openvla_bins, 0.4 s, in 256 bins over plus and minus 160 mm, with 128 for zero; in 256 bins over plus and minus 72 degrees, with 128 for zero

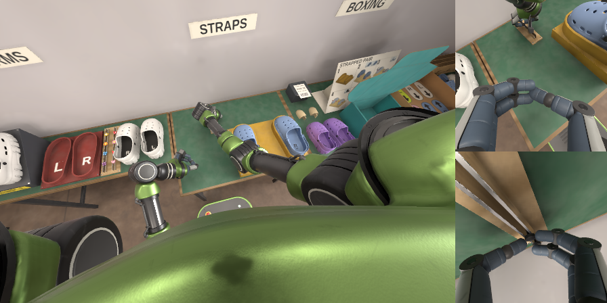R -105 -240 989, -19 -23 96, -97 -13 -22, 9, tips 0 -15 130, 12 14 131, -12 8 131. L -179 30 709, 16 -31 94, 90 45 -1, 0, tips 0 6 128, 12 -3 130, -12 -3 130. Base. Camera 1620, 0 -40 -92

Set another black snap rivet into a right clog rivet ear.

128 127 126 128 128 128 12 128 129 127 128 127 127 128 130 128 128 128 128 128 128 128 0 128 128 128 128 128 128 128 128 128 128 128 128
